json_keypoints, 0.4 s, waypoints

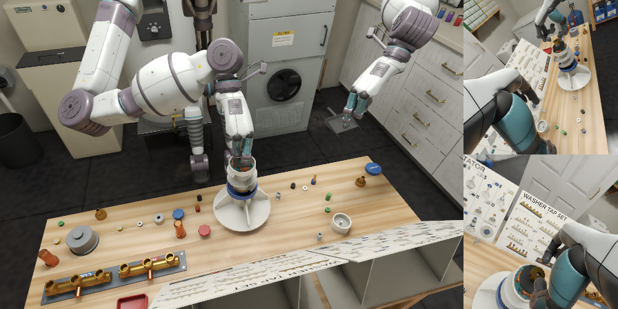R 558 2 293, 0 2 -100, 99 -12 0, 17, tips 24 32 133, 26 85 135, 9 54 90. L 527 360 331, 0 0 -100, -53 85 0, 56, tips 21 -6 153, 21 -110 155, 9 -54 92. Camera 1079 -138 835, -68 15 -72, 23 97 -2
{"right": {"points": [557.4, -0.2, 412.6, 539.1, 3.9, 292.6, 576.1, -0.4, 292.6], "thumb": [23.9, 31.5, 133.1], "index": [25.6, 84.7, 135.3], "middle": [8.7, 53.7, 90.2]}, "left": {"points": [527.1, 359.8, 450.9, 506.7, 392.1, 331.0, 546.6, 327.5, 330.8], "thumb": [21.3, -5.7, 153.5], "index": [21.4, -110.1, 154.7], "middle": [8.9, -54.1, 92.4]}}

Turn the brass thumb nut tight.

{"right": {"points": [557.6, 0.1, 437.7, 539.0, 4.1, 317.7, 576.3, -0.3, 317.7], "thumb": [24.0, 31.1, 133.1], "index": [25.6, 84.7, 135.2], "middle": [8.7, 54.0, 93.2]}, "left": {"points": [527.1, 359.8, 450.7, 506.6, 392.1, 330.8, 546.5, 327.6, 330.6], "thumb": [21.3, -5.3, 153.4], "index": [21.4, -110.2, 154.7], "middle": [8.9, -54.1, 92.6]}}
